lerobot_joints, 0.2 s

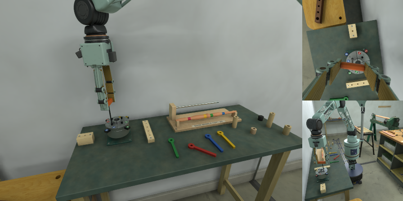R joints 35 41 73 0 66 -18, 773 -522 1075, 0 0 -100, -29 -96 0, 73. Torso joints 75. Base. Camera 699 93 1325, -17 -90 -40, -98 21 -4
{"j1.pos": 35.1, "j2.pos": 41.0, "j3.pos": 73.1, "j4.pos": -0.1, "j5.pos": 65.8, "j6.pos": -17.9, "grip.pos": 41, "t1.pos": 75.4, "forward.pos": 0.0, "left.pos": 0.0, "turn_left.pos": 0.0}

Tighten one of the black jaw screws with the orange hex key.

{"j1.pos": 35.1, "j2.pos": 41.2, "j3.pos": 73.2, "j4.pos": -0.1, "j5.pos": 65.5, "j6.pos": 2.6, "grip.pos": 36, "t1.pos": 75.2, "forward.pos": -0.1, "left.pos": 0.0, "turn_left.pos": 0.0}
